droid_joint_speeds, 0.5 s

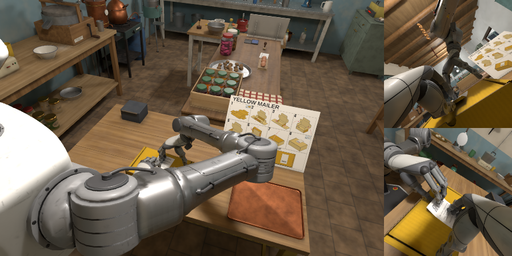R joints 69 38 -84 95 98 -49 -37, 569 -34 100, -6 -12 -99, -17 98 -11, 93, tips 10 -4 134, 25 106 136, 7 105 135, -11 107 132. L joints 7 10 -66 91 -80 -79 96, 495 3 105, 78 16 -60, -59 -13 -80, 15, tips 15 -32 134, 25 -63 135, 7 -64 136, -11 -61 131. Torso joints 811. Base. Camera -33 -444 885, 68 37 -63, 51 -86 5

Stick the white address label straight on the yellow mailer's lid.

[0.00, 0.00, 0.00, 0.01, -0.01, 0.00, 0.01, 0.06, 0.000, 0.000, 0.000, 0.000, 0.000, 0.000, 0.000, 0.002, 0.000, 0.000, 0.000, 0.000, -0.02, 0.00, -0.01, 0.02, -0.01, -0.01, -0.01, 0.67, -0.002, 0.009, -0.002, 0.000, -0.005, -0.001, 0.000, -0.003, 0.000, 0.000, -0.008, 0.000, 0.000, 0.000, 0.000, 0.000]
